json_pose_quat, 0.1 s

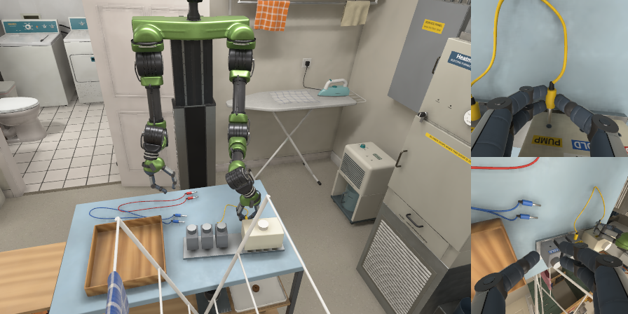R 525 -200 1048, 37 44 -82, -8 89 44, 26, tips 0 -22 146, 12 21 147, -12 21 147. L 647 120 919, -4 -9 -100, 15 98 -9, 7, tips 0 14 145, 12 -11 146, -12 -10 146. Base. Camera 1575 -203 1889, -80 23 -55, 25 97 4
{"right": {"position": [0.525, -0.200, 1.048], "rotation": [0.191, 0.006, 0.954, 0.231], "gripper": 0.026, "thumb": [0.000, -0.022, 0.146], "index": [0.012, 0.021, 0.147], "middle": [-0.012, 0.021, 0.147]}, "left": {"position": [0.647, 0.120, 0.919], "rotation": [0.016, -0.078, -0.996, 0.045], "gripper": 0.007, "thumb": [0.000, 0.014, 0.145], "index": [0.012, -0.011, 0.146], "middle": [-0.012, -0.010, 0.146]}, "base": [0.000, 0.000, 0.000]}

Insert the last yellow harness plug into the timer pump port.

{"left": {"position": [0.656, 0.119, 0.919], "gripper": 0.000, "thumb": [0.000, -0.004, 0.136], "index": [0.012, 0.003, 0.140], "middle": [-0.012, 0.004, 0.140]}}
